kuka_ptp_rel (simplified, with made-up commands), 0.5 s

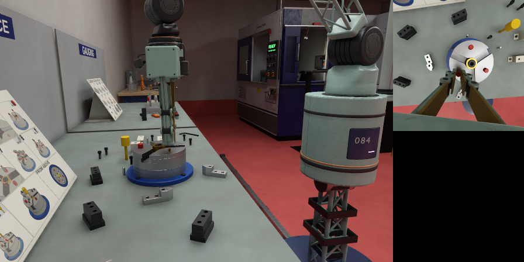R joints 74 42 106 0 32 30, 243 -722 128, 0 0 -100, -97 23 0, 15. Torso joints 219. Camera 977 -755 307, -96 15 -22, 15 99 -1

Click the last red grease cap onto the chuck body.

PTP_REL {A1 0.08, A2 0.59, A3 0.21, A4 0.01, A5 -0.82, A6 -0.10}
GRIP(8.0)
